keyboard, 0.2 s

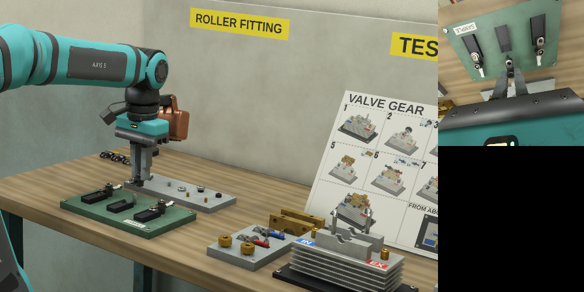R -139 471 1476, 0 100 1, -81 0 59, 15. Camera 551, 2 26 96, 100 -6 0

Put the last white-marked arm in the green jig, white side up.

> a4 f2 s9 x15
